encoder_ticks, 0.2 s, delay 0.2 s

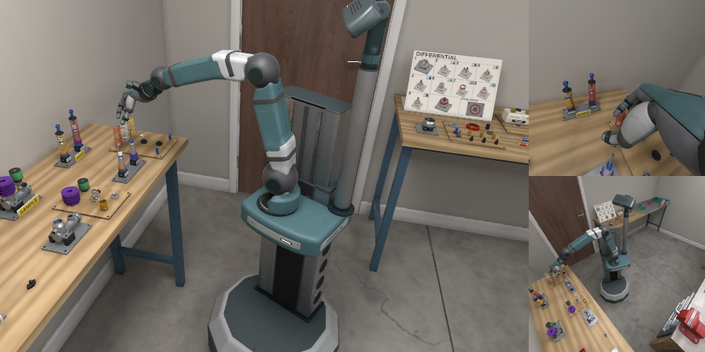R joints 77 7 103 21 45, 229 -568 168, 48 -21 -85, -36 -93 2, 20, tips 15 22 124, 16 71 126, 7 44 74. Torso joints 477. Base. Camera 968 582 790, -68 -49 -54, -61 79 6
2922,2132,3220,2292,2559,20,15,22,124,16,71,126,7,44,74,477,0,0,2048

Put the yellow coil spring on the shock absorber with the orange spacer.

3001,2270,3049,2368,2441,20,15,23,125,16,71,125,7,44,74,477,0,0,2048
